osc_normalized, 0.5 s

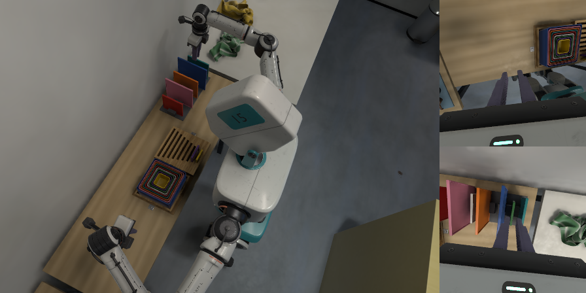R 504 -512 1051, 7 0 -100, -4 -100 0, 16. L 345 365 1088, 0 -21 -98, 0 -98 21, 24. Base. Camera 94 427 2172, 9 -43 -90, -91 -39 10

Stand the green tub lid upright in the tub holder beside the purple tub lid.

[0.002, 0.002, -0.492, 0.000, 0.000, 0.000, 0.75, 0.000, 0.000, 0.000, 0.000, 0.000, 0.000, 0.62, 0.000, 0.000, 0.000]
